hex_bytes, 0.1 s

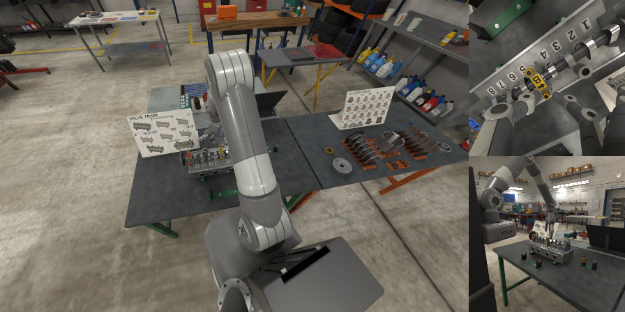R -90 753 621, 0 100 1, -90 0 43, 19, tips 0 -22 176, 30 125 156, 0 20 178, -30 124 157. Base. Head -26 55. Camera 959, 0 82 58, 100 0 0

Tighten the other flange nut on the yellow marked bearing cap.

80780280880481A525E09800800800800800800800800800800800800800800800800800
